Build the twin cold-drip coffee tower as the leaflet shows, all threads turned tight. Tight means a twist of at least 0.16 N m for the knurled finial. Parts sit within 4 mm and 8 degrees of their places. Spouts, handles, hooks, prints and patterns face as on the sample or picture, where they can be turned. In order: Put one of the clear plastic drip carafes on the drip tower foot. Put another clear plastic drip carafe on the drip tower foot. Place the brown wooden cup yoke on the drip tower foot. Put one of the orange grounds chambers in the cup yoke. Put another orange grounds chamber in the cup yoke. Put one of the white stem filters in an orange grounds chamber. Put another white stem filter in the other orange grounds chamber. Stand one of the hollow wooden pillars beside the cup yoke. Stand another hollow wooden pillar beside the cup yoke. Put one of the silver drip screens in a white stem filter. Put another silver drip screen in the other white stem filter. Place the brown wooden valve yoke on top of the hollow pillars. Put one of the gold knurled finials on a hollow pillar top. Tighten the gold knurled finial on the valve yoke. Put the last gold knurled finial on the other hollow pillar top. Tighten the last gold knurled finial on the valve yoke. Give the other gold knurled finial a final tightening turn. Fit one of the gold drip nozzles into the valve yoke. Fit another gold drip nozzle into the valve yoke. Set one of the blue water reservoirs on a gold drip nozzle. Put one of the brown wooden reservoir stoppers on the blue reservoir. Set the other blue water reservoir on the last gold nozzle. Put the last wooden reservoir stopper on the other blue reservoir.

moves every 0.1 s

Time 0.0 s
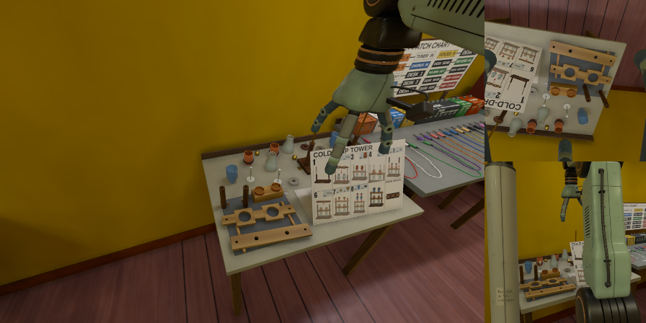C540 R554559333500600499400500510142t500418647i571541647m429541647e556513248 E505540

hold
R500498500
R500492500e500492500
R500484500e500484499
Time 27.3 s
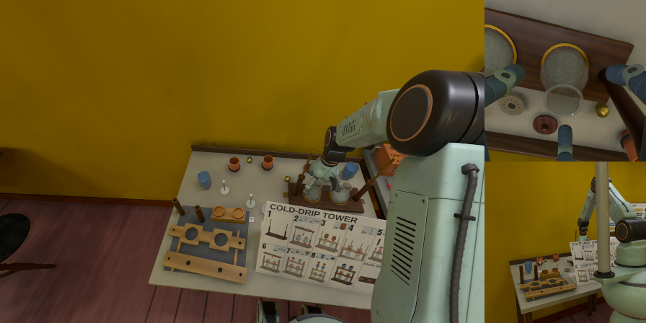C552 R576667352501600499408501540091t500447646i546527646m454526647e566538297 E506552

R500480500
R501470499500498500500
R502464498500496500500
R503458497500494500500
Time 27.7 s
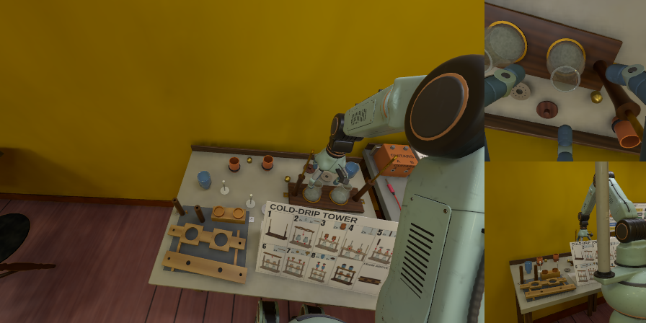C552 R577653351501600499407501536091t500447646i546527646m454526647e565531291 E506552

R504454496499492500500
R503450495499489500500
R502447495500488501500
R497446494500487501500
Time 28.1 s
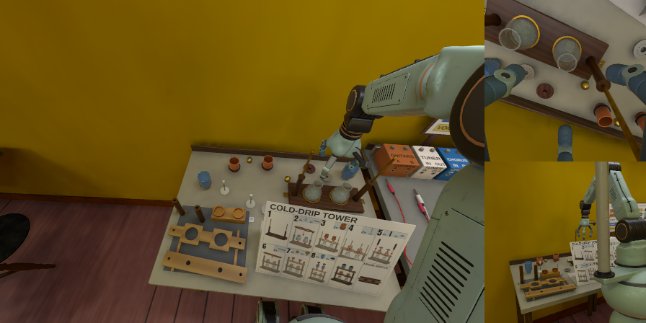C552 R578630349500600500402500520091t500447646i546527646m454526647e564521280 E506552

R491448493499485500500
R483452492499484500500
R475455491499483500500
R469462489499482500500
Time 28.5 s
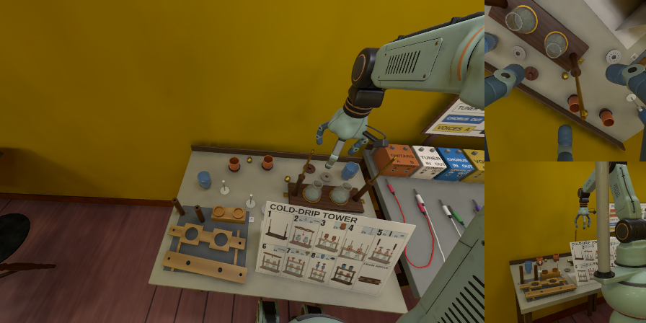C552 R569609346501600499400501495091t500447646i546527646m454526647e560514268 E506552

R464470488500482501500
R461479486500482501500
R458486485499481500500
R456495484499482500500
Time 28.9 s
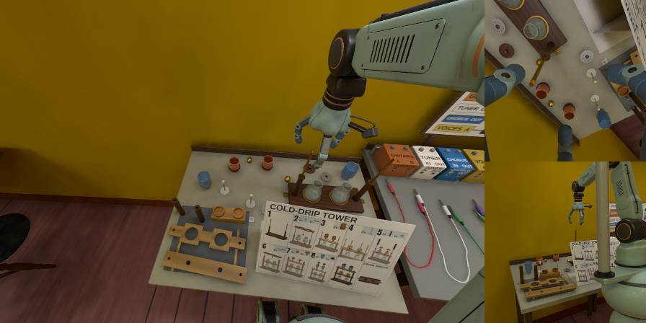C552 R551601339501600499406501467091t500447646i546527646m454526647e555510259 E506552

R454503482500482501500
R453511481500482501500
R454516481500482501500
R454522481499482501500
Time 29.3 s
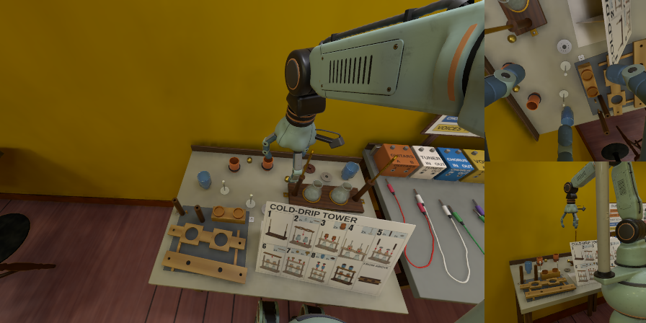C552 R531606331501600499418500442091t500447646i546527646m454526647e552509255 E506552

R456527481499483501500
R459530482500485501500
R461532482500485501500
R462535482500485501500
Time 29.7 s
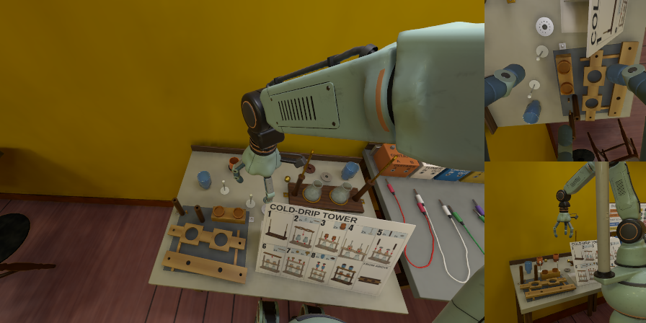C552 R513620323501600499435500424091t500447646i546527646m454526647e547510258 E506552

R463536484500486501500
R464537485500486501500
R466539484500486501500
R467540485500487501500
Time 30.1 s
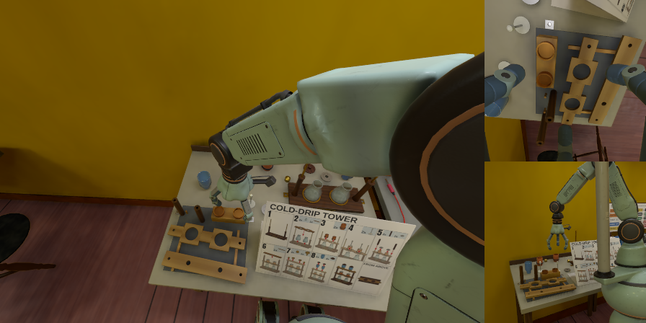C552 R497637316501600499452500412091t500447646i546527646m454526647e538514265 E506552

R468541485500489501500
R469542485500490501500
R470542486500490501500
R469543486500490501500
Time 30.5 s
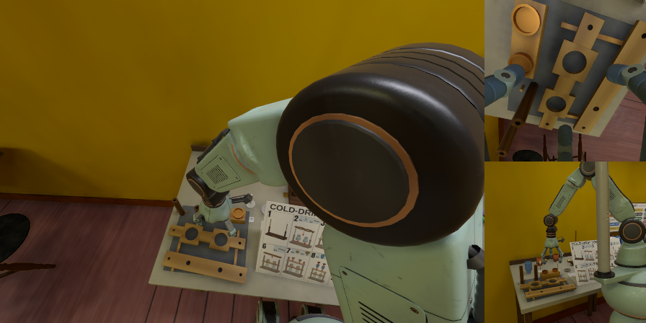C552 R483656309501600499467499406091t500447646i546527646m454526647e525523273 E506552

R469543486500491501500
R472540487500492501500
R475537488500493501500
R480529491501495501500
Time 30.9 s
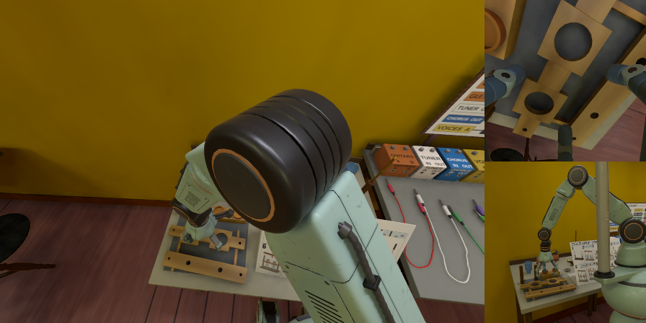C552 R472673304501600499479499402091t500447646i546527646m454526647e510534279 E506552

R486520494500497500500
R493509497500498500500
hold
R501500500
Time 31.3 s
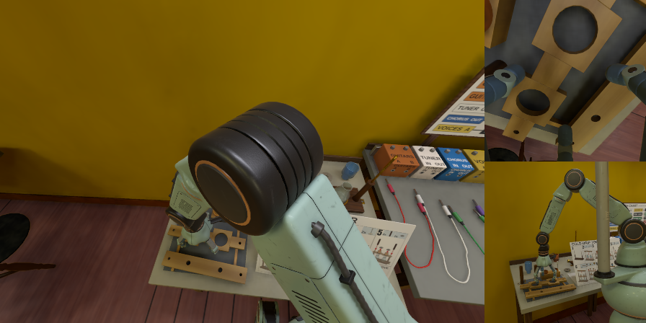C552 R469676303501600499481500402091t500447646i546527646m454526647e506538280 E506552

R501500500
R500501500
R500506500
R500513500
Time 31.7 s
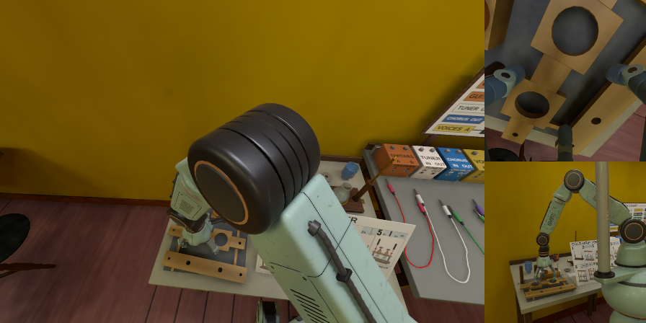C552 R469678303501600499481500402091t500447646i546527646m454526647e505539281 E506552

R500518500
R500519500
R500516500
R500511501
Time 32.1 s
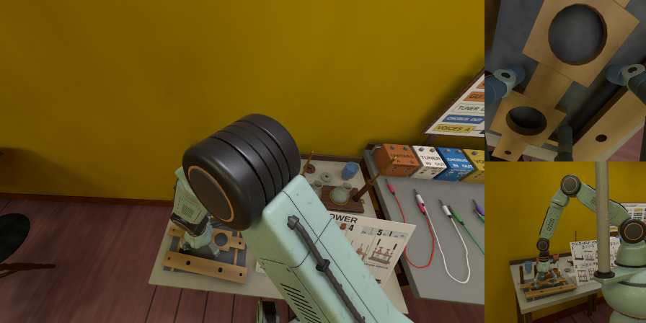C552 R469686303501600499481499402091t500447646i546527646m454526647e502545283 E506552

hold
R500501500
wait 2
Rt500510500i491495500m509495500
Rt500512500i488493500m512493500
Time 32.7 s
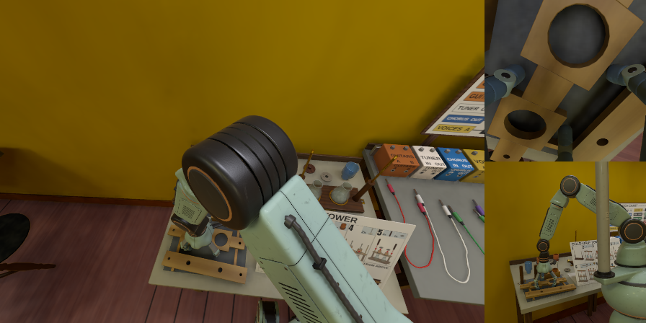C552 R469686303501600499481500402088t500448646i545526646m455526647e502546284 E506552

Rm511494500
Rt500507500
Rt500509500i492494500m507495499
Rt500513500i491492500m508493499
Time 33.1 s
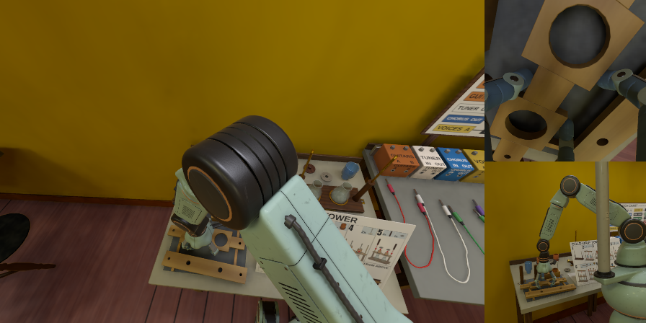C552 R469686303501600500481500402070t500455647i536523647m464522647e502546284 E506552

Rt500515499i490490500m509491499
Rt500517497i491487498m508489498
R500501500t500519496i493486497m506487498
Rt500521494i496485496m505485497
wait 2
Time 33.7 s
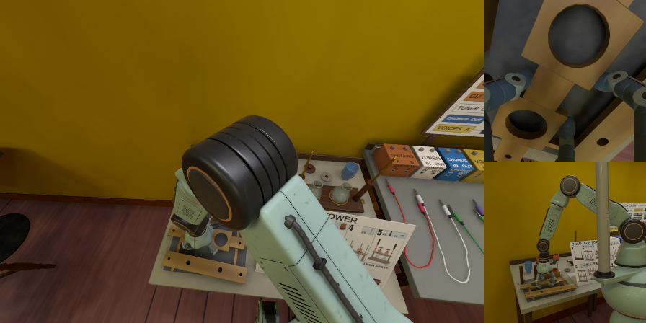C552 R469686303500600500481500402065t500456647i532521647m467521647e502546284 E506552

R500492500
R500482500
R499474500
R497468499
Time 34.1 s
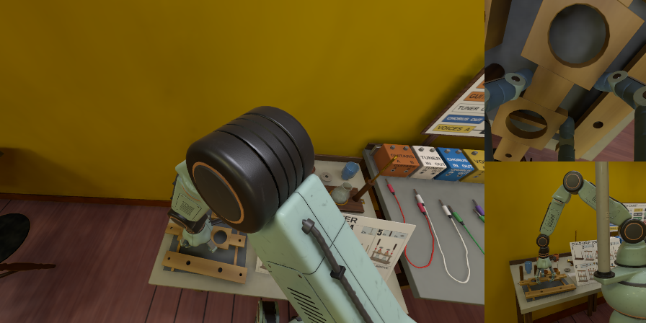C552 R469678303500600500481500402065t500456647i533521647m468521647e505541281 E506552

R495461499
R493456499
R493452501
R495449503500501500500
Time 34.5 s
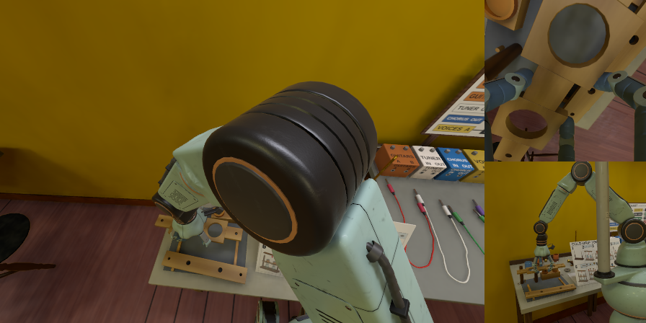C552 R466658303500600500481500402065t500456647i533521647m468521647e512530274 E506552

R499448508500503500500
R505450514500505500500
R511454521499507500500
R516456527499509500500
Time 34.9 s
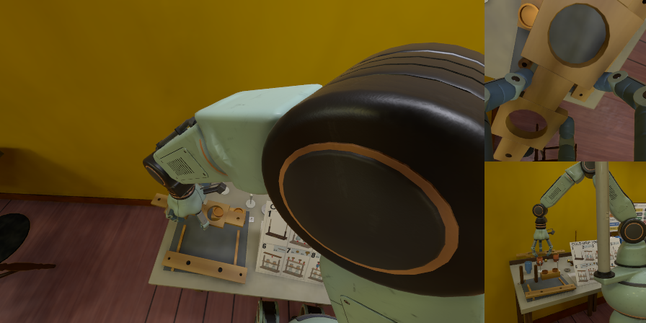C552 R469636310500600499472499404065t500456647i533521647m468521647e522521268 E506552

R520462529500512500500
R523466530500514499500
R524470527500516499500
R522475523500518500500
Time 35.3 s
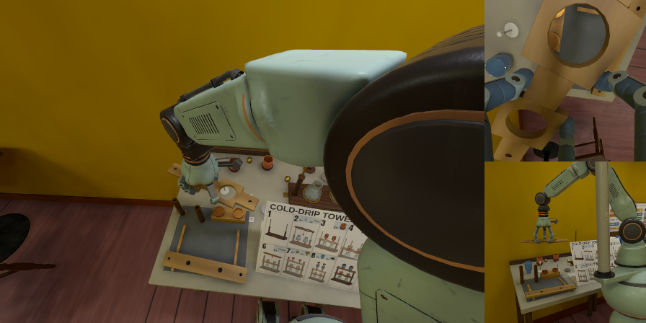C552 R479622322500600499451499413065t500456647i533521647m468521647e530517267 E506552

R520480519500518500500
R520483516500518499500
R518485514500518499500
R517487513500518500500
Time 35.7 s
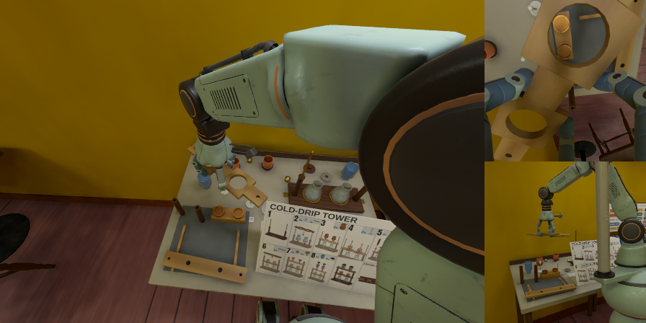C552 R487614329500600499429499430065t500456647i533521647m468521647e535516267 E506552

R517488512500518500500
R517489511501518500500
R517490510500518499500
R517491509500517499500
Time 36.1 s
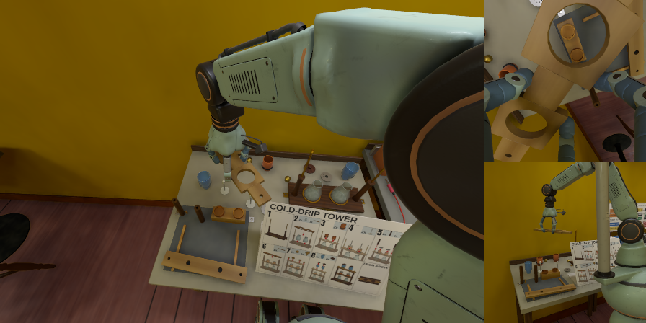C552 R495610334500600499412499452065t500456647i533521647m468521647e538515267 E506552

R517492510500517500500
R518491510500518500500
R518492509500518500500
R518493509500518499500
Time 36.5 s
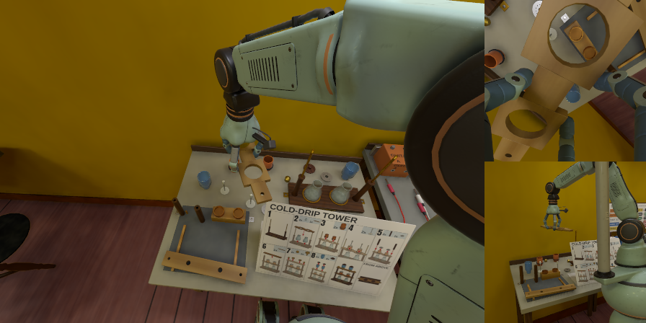C552 R502606338499600499403499477065t500456647i533521647m468521647e541514266 E506552

R518493509500518499500
R519494509500518500500
R519494508500518500500
R520495508500518500500
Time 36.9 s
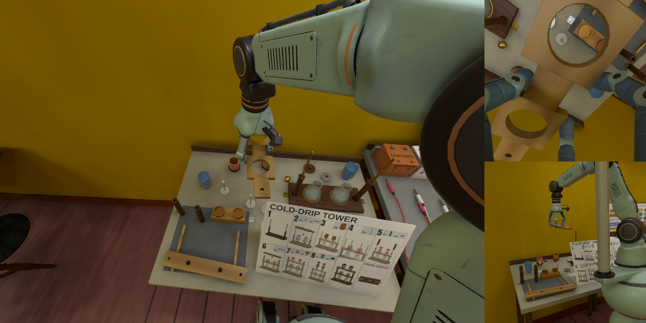C552 R511603342499600499400499505065t500456647i533521647m468521647e544514267 E506552

R520496508500518499500
R519496508500518499500
R519496508500518500500
R520497508501518500500
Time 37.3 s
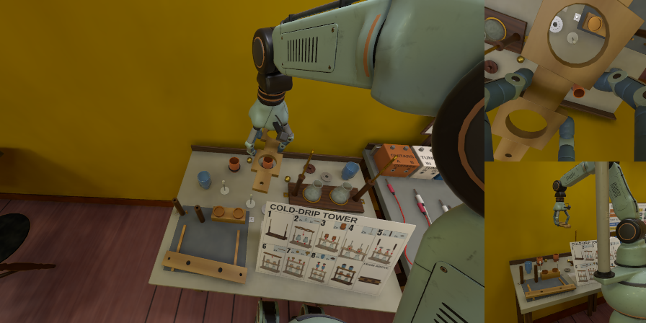C552 R520602346499600499405500532065t500456647i533521647m468521647e546514267 E506552

R520498507500517500500
R520498506500517500500
R520498506500518499500
R521498506500518499500
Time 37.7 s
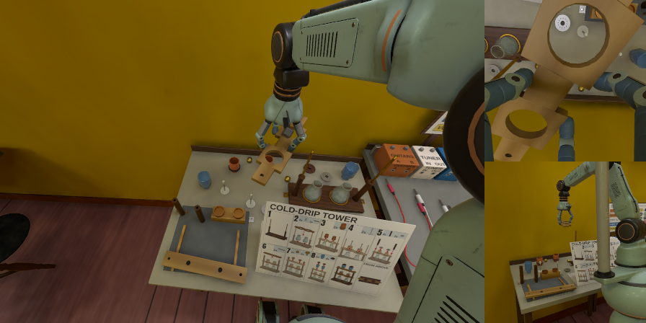C552 R529601348500600499418500557065t500456647i533521647m468521647e549514268 E506552

R521499506500518500500
R520500505500518500500
R520500505500517500500
R521500505500518500500
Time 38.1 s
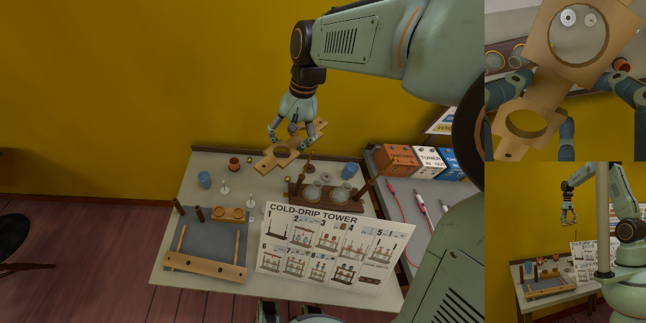C552 R538601351499600499436500577065t500456647i533521647m468521647e551514268 E506552

R521500505500518499500
R521501504500518499500
R521502504500518500500
R522502503500518500500
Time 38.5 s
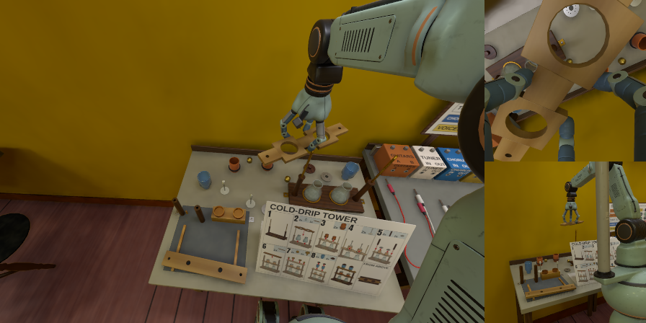C552 R547602353499600499460500592065t500456647i533521647m468521647e553515269 E506552

R525502503500518500500
R529503504500518500500
R535505504500517499500
R541506503500517499500
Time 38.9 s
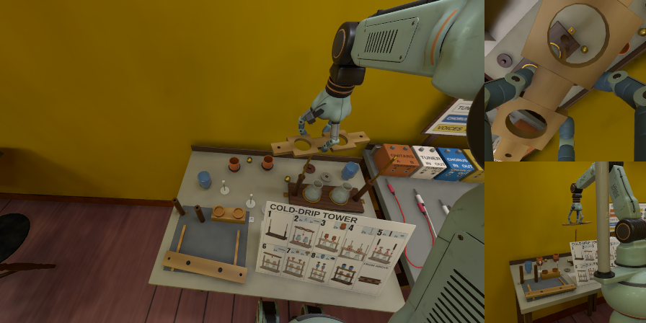C552 R561603354499600499486501599065t500456647i533521647m468521647e557516271 E506552

R546507503500516500500
R549508503500514500500
R549509502500512499500
R546509501500509499500
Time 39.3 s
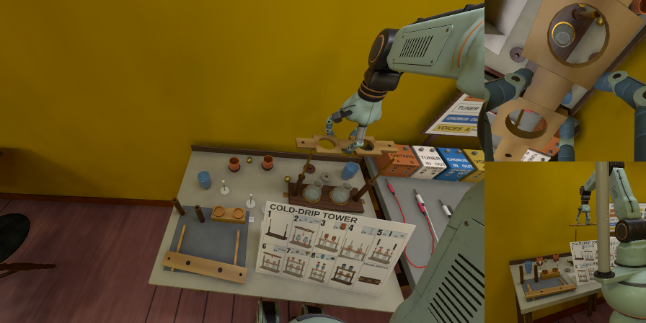C552 R582607355499600499507501600065t500456647i533521647m468521647e563518274 E506552

R536507500500505499500
R524504500500502500500
R511502500500501500500
hold
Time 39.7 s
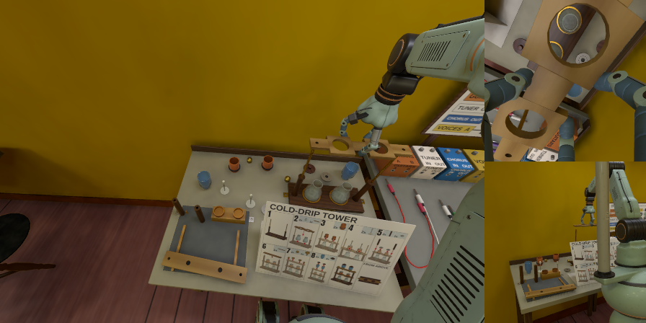C552 R591609355499600499511501599065t500456647i533521647m468521647e567520276 E506552

hold
hold
R500505500500500499500
R500510501
